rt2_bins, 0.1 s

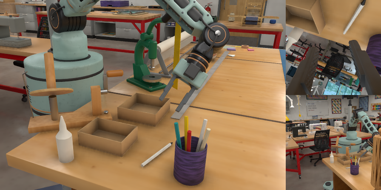R 216 -615 117, -66 -17 -73, 68 -56 -48, 44. Camera -94 -1212 415, 34 87 -37, 93 -36 1

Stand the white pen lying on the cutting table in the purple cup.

0 131 126 119 116 111 113 115
